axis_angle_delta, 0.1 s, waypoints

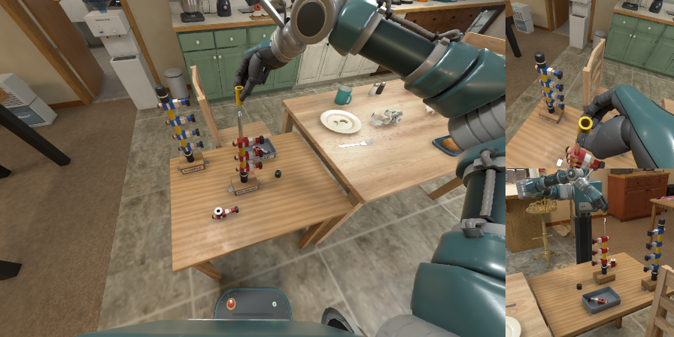R 553 29 433, -16 44 -88, 95 31 -1, 14, tips 16 32 125, 24 62 125, 7 60 125, -10 42 59, -21 41 53. Base. Head 0 51. Camera 129 -2 651, 62 1 -78, 1 -100 0

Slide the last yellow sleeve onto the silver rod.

position: -0.4 0.5 -1.2; rotation: 0.86 -0.03 -0.51 0.5; gripper: 0.1; thumb: 0.1 0.7 -0.2; index: -0.1 -0.4 -0.1; middle: 0.0 -0.3 -0.1; ring: 0.0 0.0 0.0; little: 0.1 -0.1 0.1
base: 0.0 0.0 0.0
head: -0.7 -0.1
